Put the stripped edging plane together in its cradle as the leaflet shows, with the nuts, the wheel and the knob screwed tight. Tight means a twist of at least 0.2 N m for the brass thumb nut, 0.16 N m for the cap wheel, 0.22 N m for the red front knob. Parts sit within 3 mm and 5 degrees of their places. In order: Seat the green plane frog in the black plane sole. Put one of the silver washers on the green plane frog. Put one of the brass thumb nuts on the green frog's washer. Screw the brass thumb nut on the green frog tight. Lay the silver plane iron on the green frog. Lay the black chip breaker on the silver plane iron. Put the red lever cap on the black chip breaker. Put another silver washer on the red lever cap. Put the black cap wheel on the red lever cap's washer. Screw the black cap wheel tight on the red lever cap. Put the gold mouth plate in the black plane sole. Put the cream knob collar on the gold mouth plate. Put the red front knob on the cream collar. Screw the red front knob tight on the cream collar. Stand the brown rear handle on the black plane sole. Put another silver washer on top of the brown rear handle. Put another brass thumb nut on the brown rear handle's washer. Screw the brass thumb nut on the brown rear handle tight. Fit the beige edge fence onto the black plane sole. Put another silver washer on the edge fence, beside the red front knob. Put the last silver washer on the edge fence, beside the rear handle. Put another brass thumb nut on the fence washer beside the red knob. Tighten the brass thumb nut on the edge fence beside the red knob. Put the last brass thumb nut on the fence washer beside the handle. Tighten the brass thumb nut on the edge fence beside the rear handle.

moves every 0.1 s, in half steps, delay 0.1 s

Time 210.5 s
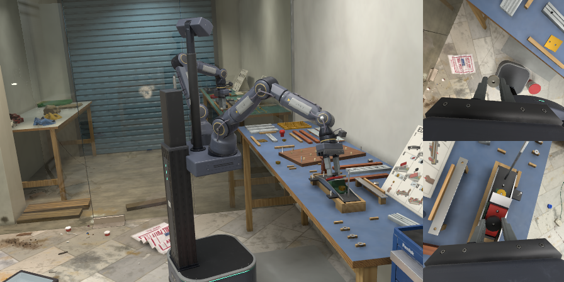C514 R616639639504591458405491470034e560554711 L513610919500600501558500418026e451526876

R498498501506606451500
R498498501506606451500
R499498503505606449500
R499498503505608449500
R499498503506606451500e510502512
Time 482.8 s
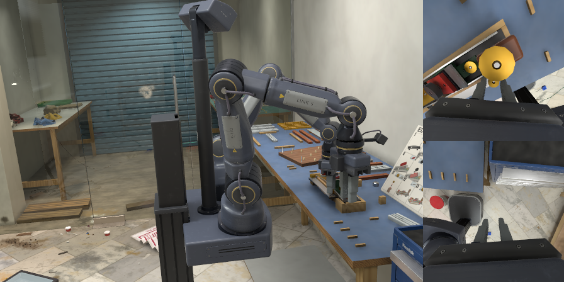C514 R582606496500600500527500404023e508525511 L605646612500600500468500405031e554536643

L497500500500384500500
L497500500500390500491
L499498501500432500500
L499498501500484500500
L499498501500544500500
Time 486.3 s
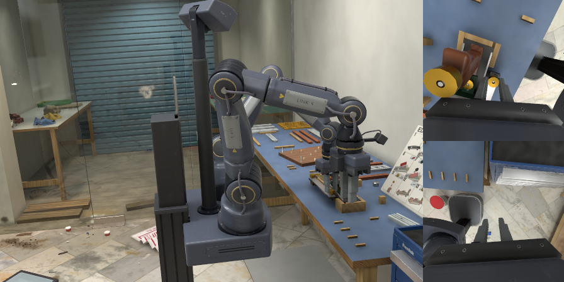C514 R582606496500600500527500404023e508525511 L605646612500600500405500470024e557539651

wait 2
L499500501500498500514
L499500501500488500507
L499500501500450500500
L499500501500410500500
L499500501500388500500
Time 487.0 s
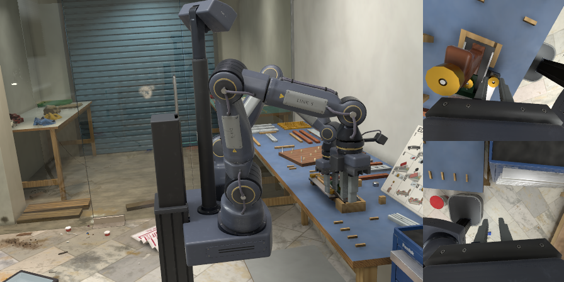C514 R582606496500600500527500404023e508525511 L605646612500600500419500441031e556538648

L497498500500386500500
L497498500500384500500
L497498500500382500500
L497498500499382499500
L499498501499392499491
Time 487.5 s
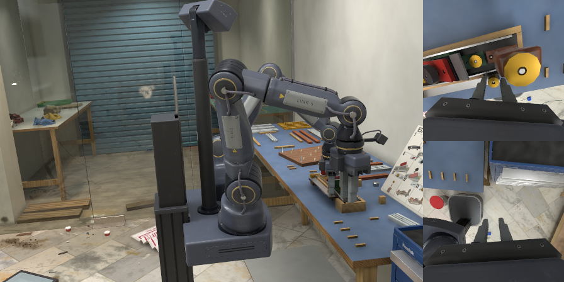C514 R582606496500600500527500404023e508525511 L605646612500600500498500400031e553535639

L499498501500430500500
L499498501500482500500
L497500500500544500500
L497500500500590500496
L497500500500614500500
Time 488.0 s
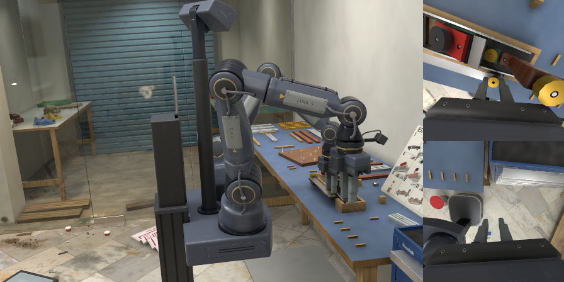C514 R582606496500600500527500404023e508525511 L605646612500600500519500402024e553535639

L497500500500618500500
L497500500500618500500
L499500501500618500500
L499500501500616500500
L499500501500608500514
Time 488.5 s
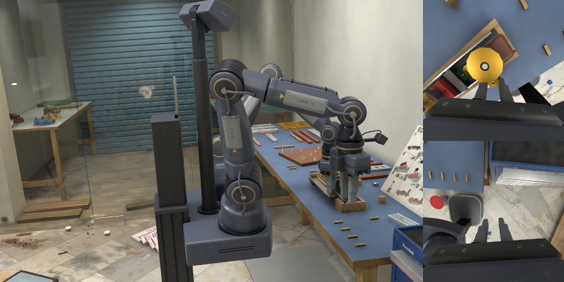C514 R582606496500600500527500404023e508525511 L605646612500600500425500434024e556538649

L499500501500570500507
L499500501500516500500
L499500501500456500500
L499500501500410500500
L499500501500386500500
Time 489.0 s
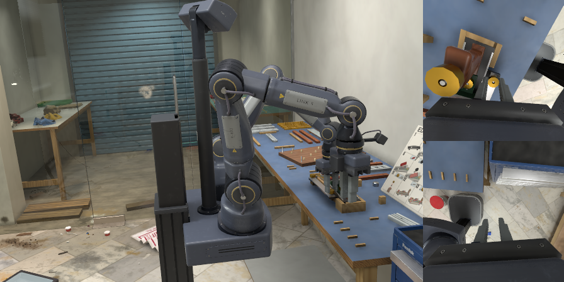C514 R582606496500600500527500404023e508525511 L605646612500600500414500450024e556538649

L499500501500384500500
L499500501500382500500
L497498500500382500500
L497498500500384500500
L496498502500394500491
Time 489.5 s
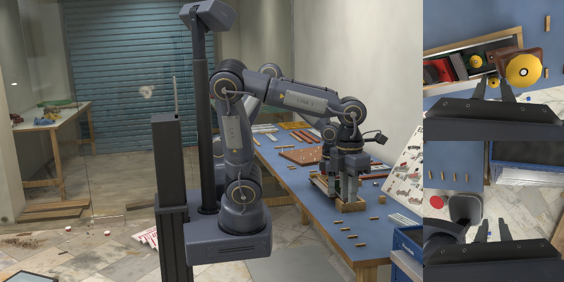C514 R582606496500600500527500404023e508525511 L605646612500600500498500400031e553535639

L499498501500430500500
L499498501500482500496
L499498501500544500500
L499498501499590499500
L499498501499614499500
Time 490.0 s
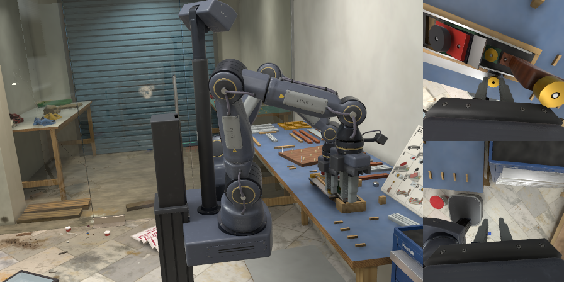C514 R582606496500600500527500404023e508525511 L605646612500600500519500402024e553535639

L499498501500618500500
L499498501501616499500
L499498501501618499500
L499498501500618500500
L499498501500608500500
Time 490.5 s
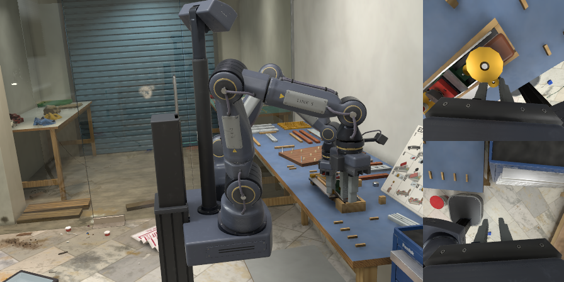C514 R582606496500600500527500404023e508525511 L605646612500600500418500442024e556538649

L499498501500570500500
hold
hold
hold
L499498501500498500514
L499498501499488499507
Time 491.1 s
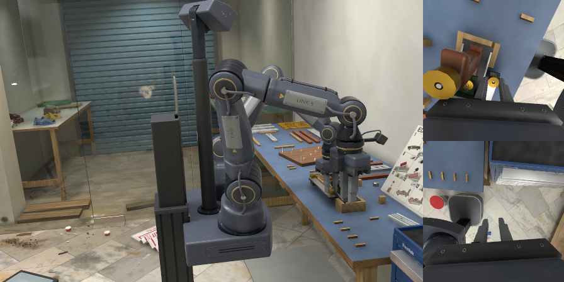C514 R582606496500600500527500404023e508525511 L605646612500600500405500470024e557539651

L499498501499452499500
L499498501500412500500
L497500500500390500500
L497500500500382500500
L497498500500382500500
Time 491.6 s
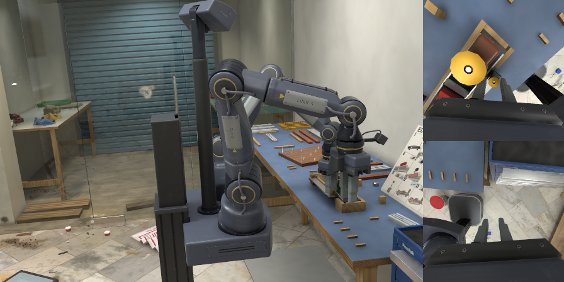C514 R582606496500600500527500404023e508525511 L605646612500600500440500420031e555536645

L497498500500382500500
L497498500500382500500
L497500500500390500491
L499498501499432499500
L499498501499482499500
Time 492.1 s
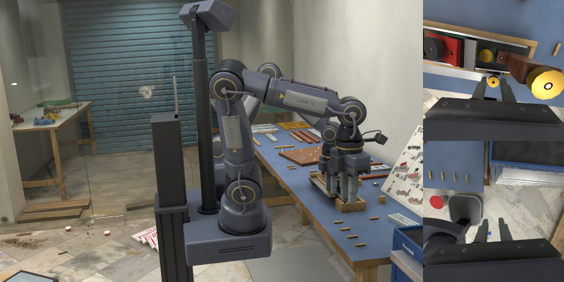C514 R582606496500600500527500404023e508525511 L605646612500600501534501406030e552534636

L499498501500544500500
L499498501500590500496
L499498501500612500500
L499498501500616500500
L499498501500618500500
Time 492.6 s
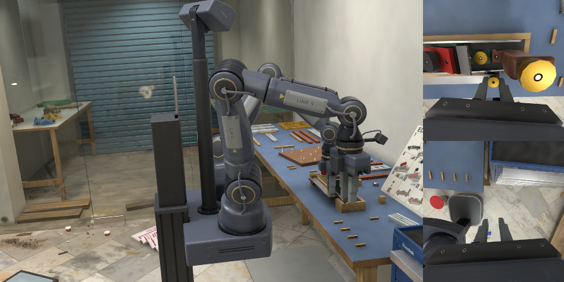C514 R582606496500600500527500404023e508525511 L605646612500600500478500402024e554536643

L499498501500620500500
L499498501500618500500
L499498501500608500515
L499498501500566500507
L499498501500518500500
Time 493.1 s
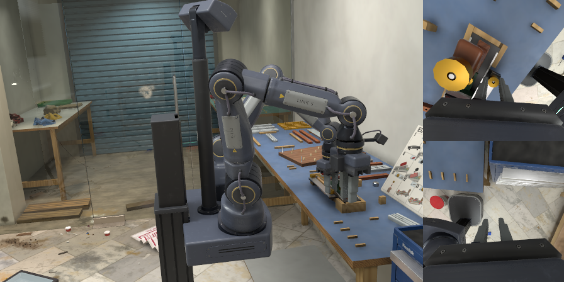C514 R582606496500600500527500404023e508525511 L605646612500600500406500465024e557539651

L499498501500456500500
L497500500500410500500
L497500500500388500500
L497498500500382500500
L497498500499384499500
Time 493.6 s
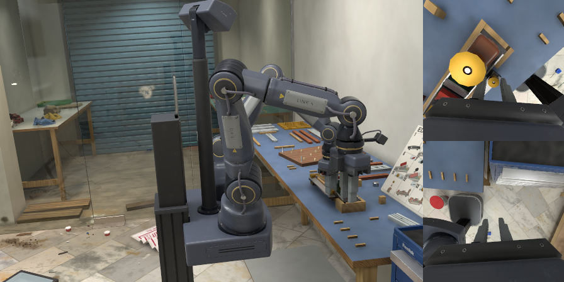C514 R582606496500600500527500404023e508525511 L605646612500600500441500419031e555537645

L497498500499384499500
L499500501500384500500
L499500501500390500491
L499498501500432500500
L497498500500482500500
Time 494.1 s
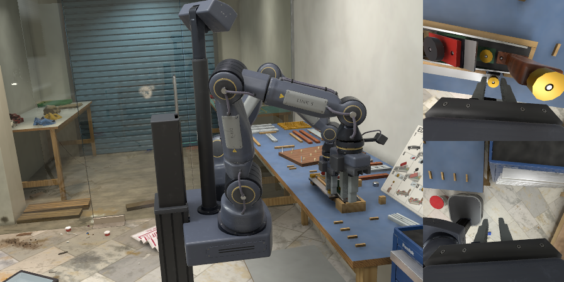C514 R582606496500600500527500404023e508525511 L605646612500600500534500406031e552534637

L499498501500544500500
L499500501500590500500
L499500501500614500496
L499500501500616500500
L499500501500616500500
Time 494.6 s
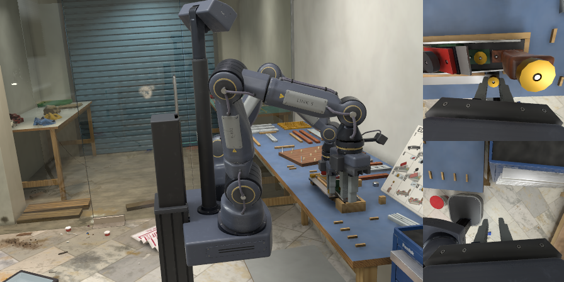C514 R582606496500600500527500404023e508525511 L605646612500600500477500403024e554536643

L499500501500616500500
L499500501500618500500
L499500501500610500500
L499500501500572500500
hold
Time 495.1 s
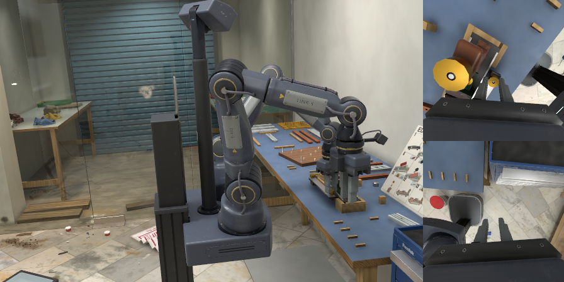C514 R582606496500600500527500404023e508525511 L605646612500600500406500465024e557539651

hold
hold
L499500501500498500515
L499500501500488500507
L499500501500450500500
L499500501499410499500
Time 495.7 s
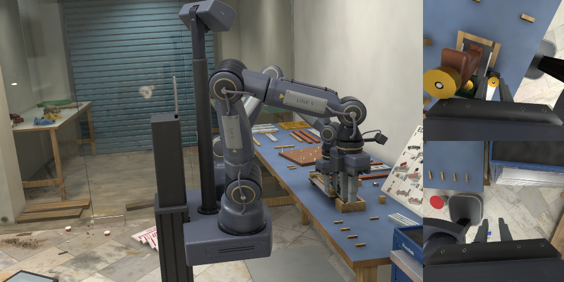C514 R582606496500600500527500404023e508525511 L605646612500600500407500464024e557539650

L499498499499388499500
L497498500500382500500
L497498500500384500500
L497498500500384500500
L497498500500384500500
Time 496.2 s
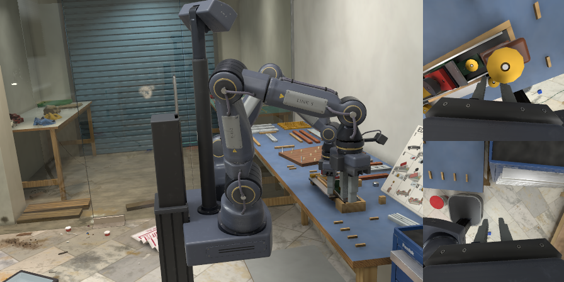C514 R582606496500600500527500404023e508525511 L605646612500600500478500402031e554535641

L499500501500392500491
L499500501499430499500
L499498501499480499500
L499498501500544500500
L499498501500590500500
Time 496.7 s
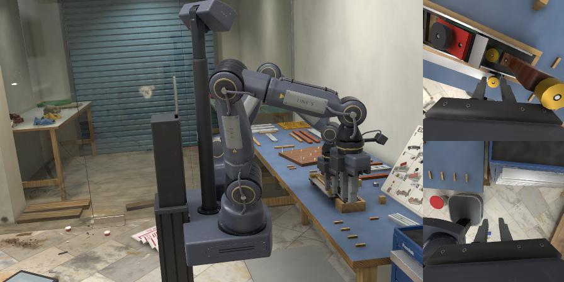C514 R582606496500600500527500404023e508525511 L605646612500600500527500404024e553535638

L499498501500612500496
L499498501500616500500
L499498501500618500500
L499498501500616500500
L499498501500618500500
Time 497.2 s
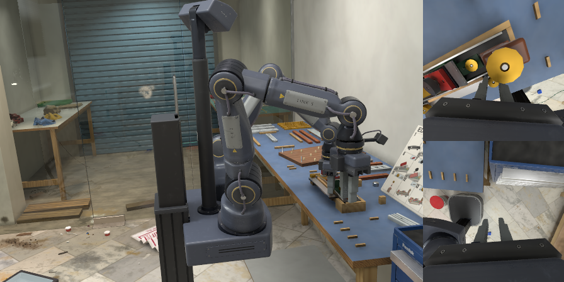C514 R582606496500600500527500404023e508525511 L605646612500600500441500419024e556537647

L499498501500610500515
L499498501500568500507
L499498501500518500500
L499498501500456500500
L497500500500410500500
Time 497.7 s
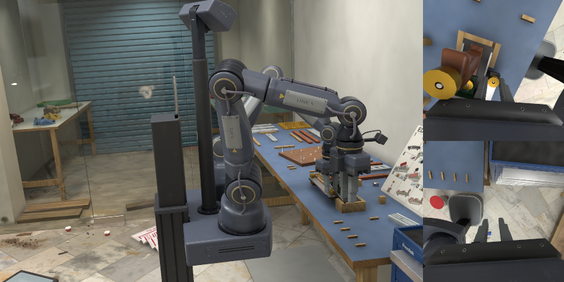C514 R582606496500600500527500404023e508525511 L605646612500600500406500465036e557539650

L497500500499388499500
L497498500499384499500
L497498500500382500500
L497498500500384500500
L499500501500382500500
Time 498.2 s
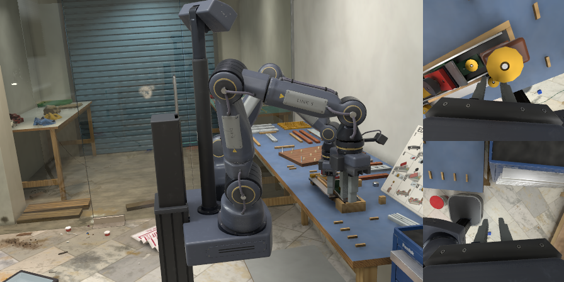C514 R582606496500600500527500404023e508525511 L605646612500600500477500403031e554535641

L497500503500390500491
L499498501500430500500
L497498500500482500500
L499498501500544500500
L499500501500590500500
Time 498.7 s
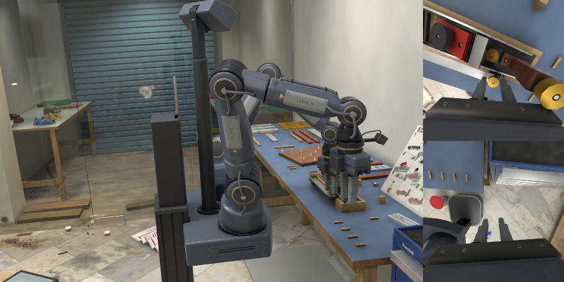C514 R582606496500600500527500404023e508525511 L605646612500600501534501406024e553535637

L499500501499614499496
L499500501500618500500
L499500501500618500500
L499500501500616500500
L499500501500616500500
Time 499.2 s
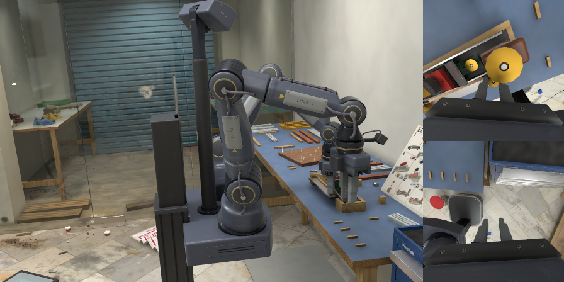C514 R582606496500600500527500404023e508525511 L605646612500600500440500420024e556537647

L499500501500608500500
L499500501500572500500
L499500501500530500500
hold
hold
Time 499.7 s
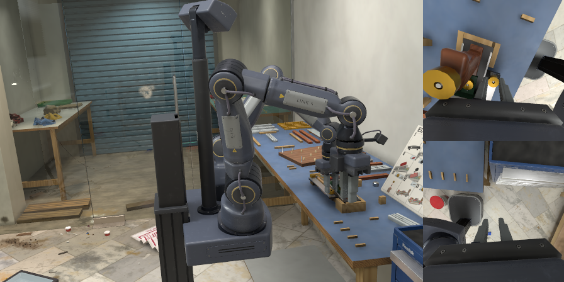C514 R582606496500600500527500404023e508525511 L605646612500600500405500470024e557539651

L499500501500498500515
L499500501500488500507
L499500501500450500500
L499500501500410500500
L499498499499388499500
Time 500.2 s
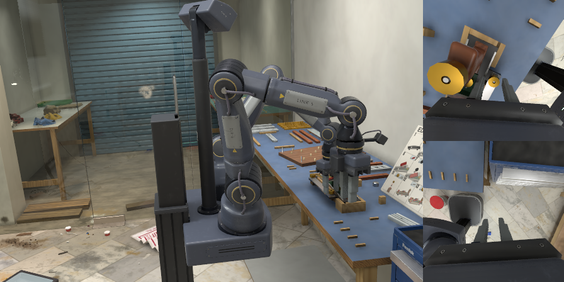C514 R582606496500600500527500404023e508525511 L605646612500600500419500442031e557538649

L497496500499382499500
L497498500500384500500
L497498500500384500500
L497500500500386500500
L496498502500392500491
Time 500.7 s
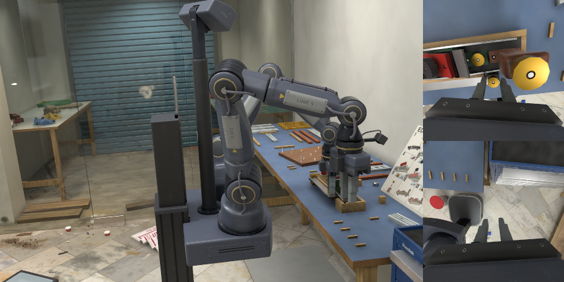C514 R582606496500600500527500404023e508525511 L605646612500600500509500400031e553535639

L499498501500432500500
L500498500499482499500
L499500501499544499500
L499500501500590500496
L499500501500612500500
